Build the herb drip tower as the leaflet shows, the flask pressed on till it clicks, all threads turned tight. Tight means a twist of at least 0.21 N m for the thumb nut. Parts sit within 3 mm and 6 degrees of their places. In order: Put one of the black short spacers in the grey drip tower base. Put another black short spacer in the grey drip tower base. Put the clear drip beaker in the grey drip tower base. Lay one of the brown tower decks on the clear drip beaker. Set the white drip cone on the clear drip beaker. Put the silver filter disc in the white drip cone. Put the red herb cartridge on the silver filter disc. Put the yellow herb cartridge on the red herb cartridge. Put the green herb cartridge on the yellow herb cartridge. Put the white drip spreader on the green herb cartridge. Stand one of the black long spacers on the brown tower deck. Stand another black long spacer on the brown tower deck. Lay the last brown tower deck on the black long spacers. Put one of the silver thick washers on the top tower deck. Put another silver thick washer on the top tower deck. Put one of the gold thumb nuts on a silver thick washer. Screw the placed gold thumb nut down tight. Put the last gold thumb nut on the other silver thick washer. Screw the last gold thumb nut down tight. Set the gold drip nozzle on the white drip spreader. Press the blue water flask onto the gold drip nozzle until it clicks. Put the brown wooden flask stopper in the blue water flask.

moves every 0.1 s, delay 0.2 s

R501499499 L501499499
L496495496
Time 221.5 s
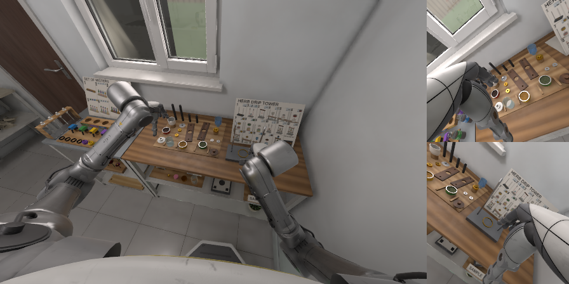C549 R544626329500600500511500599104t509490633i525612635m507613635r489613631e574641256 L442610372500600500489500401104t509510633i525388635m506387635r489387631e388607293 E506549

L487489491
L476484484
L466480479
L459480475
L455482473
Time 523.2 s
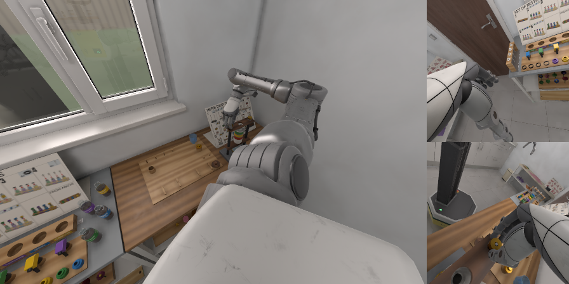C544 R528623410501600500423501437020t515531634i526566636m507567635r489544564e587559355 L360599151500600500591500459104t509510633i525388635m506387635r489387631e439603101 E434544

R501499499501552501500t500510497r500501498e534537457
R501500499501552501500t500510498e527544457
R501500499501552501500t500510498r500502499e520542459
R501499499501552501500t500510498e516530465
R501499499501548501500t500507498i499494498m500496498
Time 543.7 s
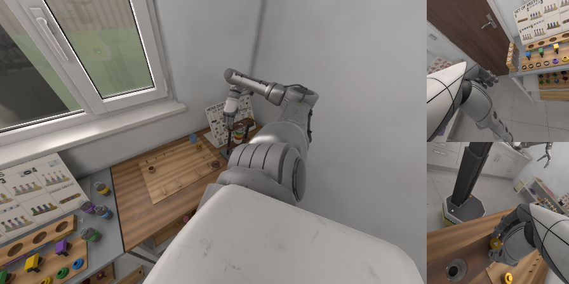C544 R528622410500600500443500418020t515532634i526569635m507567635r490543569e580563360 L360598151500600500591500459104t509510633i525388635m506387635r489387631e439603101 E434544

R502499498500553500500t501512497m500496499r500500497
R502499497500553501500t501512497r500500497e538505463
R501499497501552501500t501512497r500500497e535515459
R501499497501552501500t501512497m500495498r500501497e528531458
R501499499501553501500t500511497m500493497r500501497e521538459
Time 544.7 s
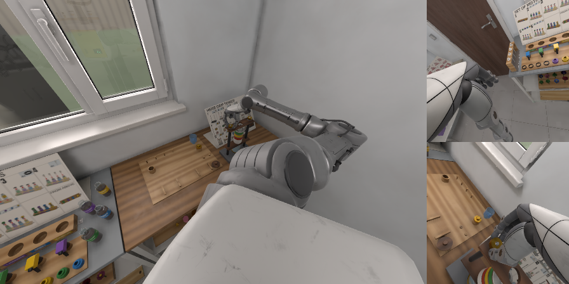C544 R528622410500600499421501561020t516532634i526567635m507570636r489545561e604578330 L360599151500600500591500459104t509510633i525388635m506387635r489387631e439603101 E434544

R501499500t500511497i499497500
Rt500508498i500498500m500494498
R501499500500502500500t500502499i500499499m500498499
R501499500500503500500t500499500i500500499m500501500
R501499499500499500500i500501500
R501499499500491500500m500501500e498499504
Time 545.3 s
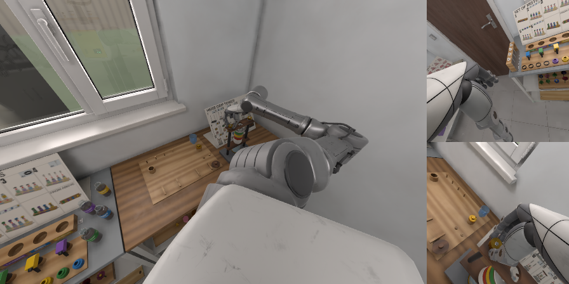C544 R528622410500600500423500564021t515531634i526567635m507570636r489547560e604580329 L360599151500600500591500459104t509510633i525388635m506387635r489387631e439603101 E434544

R501500499500475499500t500499500i499501500m500501500e492504510
R501500500500462500500t500497500i499503500m500503500
R500499500500455500500i500503500m500504500e485493526
R500499500499454500500m500502500r500499502
R499498499499453500500r500498505
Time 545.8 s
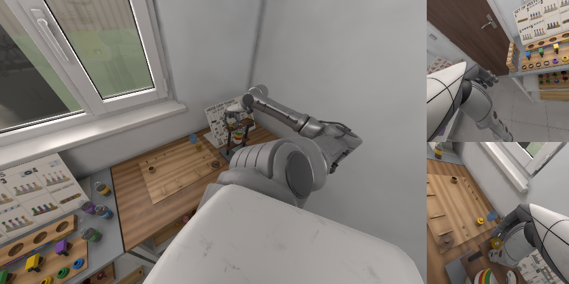C544 R528623410500600501405500531027t515529634i525571635m507573636r489547560e601579335 L360599151500600500591500459104t509510633i525388635m506387635r489387631e438603101 E434544

R500498499499458500500i500501500r500497507
R500498499499474500500r500498507
R501498499499490500500i500501500r500499505
Rr500500503
R501499499500500500500t500503500i500499500m500497500r500500502
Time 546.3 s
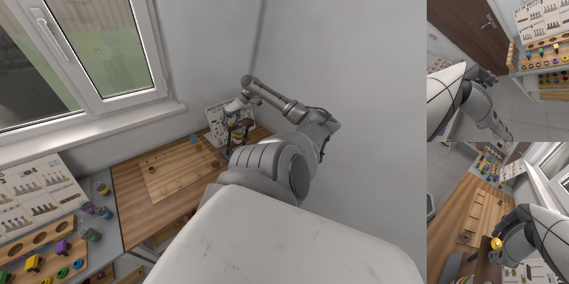C544 R528623410500600500405500468030t515528634i526573635m507574636r489543569e592575346 L360599151500600500591500459104t509510633i525388635m506387635r489387631e439603101 E434544

Rt501505500i500496500m500494500
R500499499t501505500i500496500m500494500
Rt500500499i500496500m500494500
Ri500496500m500499499
Ri500496500
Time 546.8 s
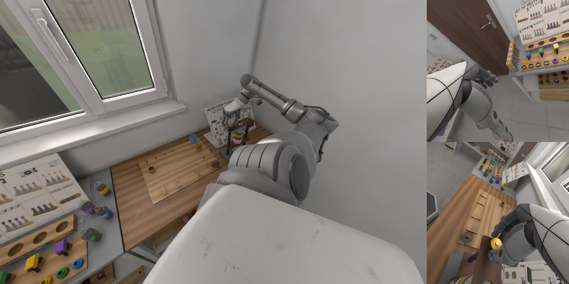C544 R528622410500600500406500467023t515530635i526569635m507569636r489543571e592575346 L360599151500600500591500459104t509510633i525388635m506387635r489387631e438603101 E434544

Ri500495500
Rt500501500i499500500m499499500
Rt501510498i499496498m499495498r500501498
Rt502518496i498492497m499491497r500500497
R501499499500503500500t502521494i498490497m500490496r500500497
R501499499500515500500t501519494r500500497
R501499499500528500500t501519494i499490497m500489496r500500497
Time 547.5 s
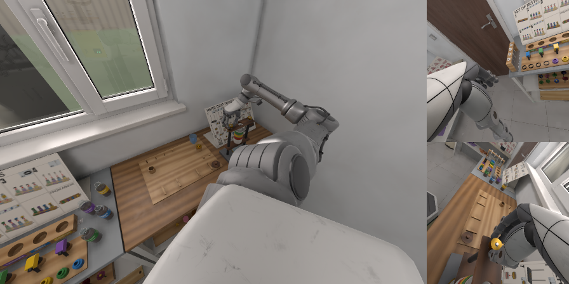C544 R528622410500600500405500469019t515531634i525566635m507567635r489543569e592576346 L360599151500600500591500459104t509510633i525388635m506387635r489387631e438603101 E434544

R501499499501535500500t501521494i499489497r500500497
R501499500501536500500t502523492i498489496m499486494r500500497
R501499500501536500500t502526490i497489495m499485493r500501497
R501500500500536501500t502528490i497488495m499484493r500501497
R501499500501536501500t502527490
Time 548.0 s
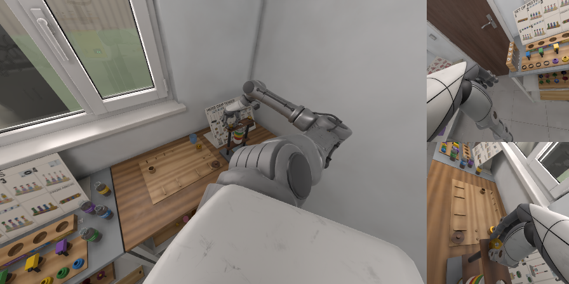C544 R528622410501600500402501517018t516532634i527564635m507568635r489544564e601578335 L360599151500600500591500459104t509510633i525388635m506387635r489387631e438603101 E434544

R501499500501533501500t502527490r500501498
R501499500501521500500t502527490m498484493
Rt502527490r500502499
Rt502527490
Rt502527490
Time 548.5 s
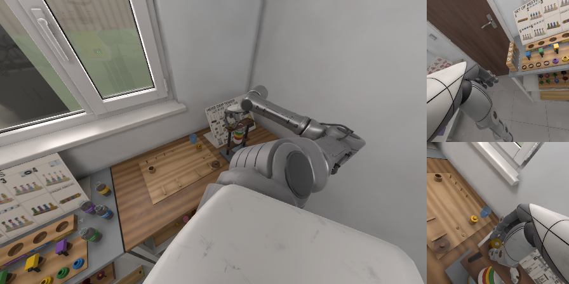C544 R528622410500600500421500562017t516532634i528563635m507568635r489545561e604581329 L360599151500600500591500459104t509510633i525388635m506387635r489387631e438603101 E434544

R501499500500502500500t502520494i497492497m500489495
R501499500500504500500t500506499i499498499m500497499
Rt500499500i500501500m499500500
R502500501500499500500m499500500
R502500501500490500500i500501500m500500499
R502500500499472500500t500500499i500501500m501501500
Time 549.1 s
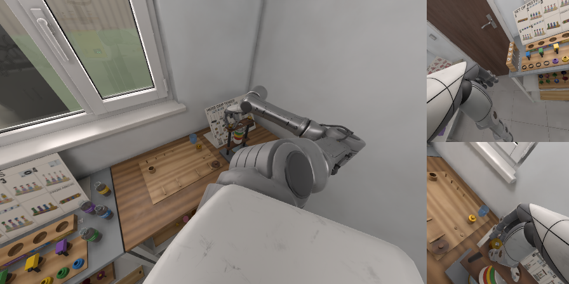C544 R528622410500600500423500564021t515530634i528565635m506569636r489547560e604581329 L360599151500600500591500459104t509510633i525388635m506387635r489387631e438603101 E434544

R502500500499456500500t500497500i500503500m501503500e490484524
R501500500499447500500t499496500i500507500m500505500r500498504
R499499500500449501500t500498501i499507500m500505500r500499506
R499497499500468501500i498505500m500502499r500499506
R499497498499487501500i498501500r500499505
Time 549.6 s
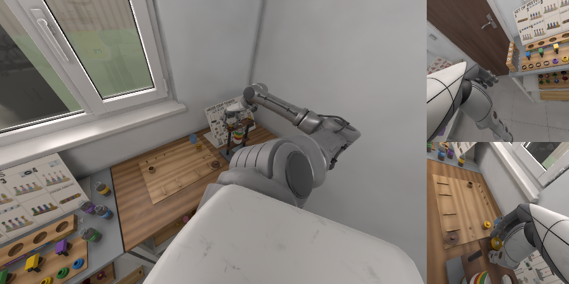C544 R528623410500600501400500499030t515527634i528573635m507574636r489545564e598576340 L360599151500600500591500459104t509510633i525388635m506387635r489387631e438603101 E434544

Rm500499500r500498504
Rt501503500i499499500m500499500r500499504
R501499499t501506500i499496500m500496500
Rm500495500
Rt500500499i500496500
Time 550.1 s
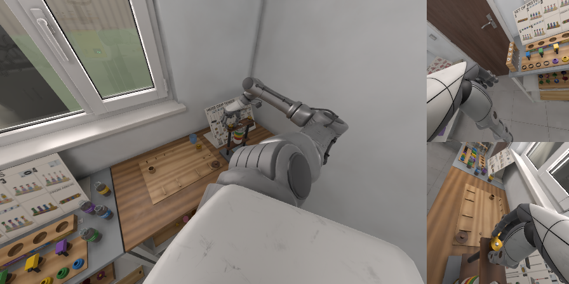C544 R528622410500600500401500488029t515529634i526573635m507574635r489544571e596575342 L360599151500600500591500459104t509510633i525388635m506387635r489387631e438603101 E434544

Rt500499499i500496500m500496500
Rt500499500i500496500m500495500
Ri500496500
Rt501507499i500498499m500498499r500500499
Rt502519495i499494498m500494497r500500497
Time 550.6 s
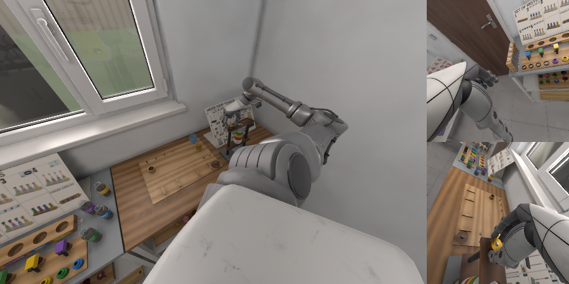C544 R528622410500600500401500488023t515528634i526567635m507567636r489544572e596575342 L360599151500600500591500459104t509510633i525388635m506387635r489387631e438603101 E434544

Rt503529490i498489496m499489495
R501499499500503500500t503529489i498487495m499488494r500500497
R501499499500516500500t503529489i498485495m499486494r500500497
R501499499500530499500t503528490r500500497
R501499498501537500500t503528489r500500497
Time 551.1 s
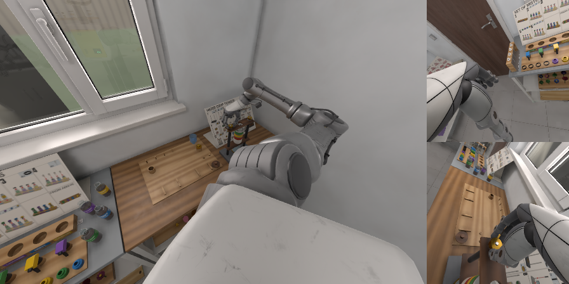C544 R528623410500600499400500502018t516532634i527566635m506567635r489544567e597575340 L360599151500600500591500459104t509510633i525388635m506387635r489387631e439603101 E434544

R501499498501538500500t503529489i497487495r500501497e514514474
R501499500501538500500t503528490i497489496m500484493r500501497e507524477
R501499502501535501500t502527490m499482492r500501497
R501499502501522501500t502527490i497491497
Rt503528490r500501498
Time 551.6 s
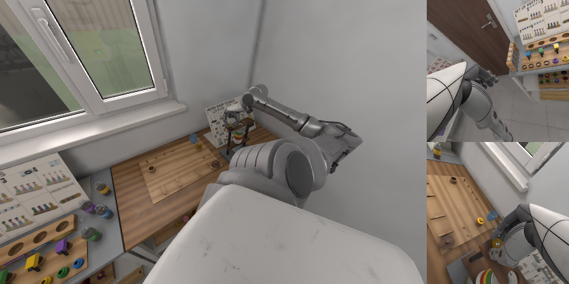C544 R528622410500600500417500556018t516532634i526563634m507569636r489545562e603582330 L360599151500600500591500459104t509510633i525388635m506387635r489387631e438603101 E434544

Rt502528490
Rt503529489i498489496m500480491r499501499
Rt502521493i498493497m500486494r500501500
Rt500506499i499498500m500496499r500500501
Rt500499500i499501500m499500500
Ri500501500m500501500r500499500
Ri500501500
Rt500500499i500501500m500501500
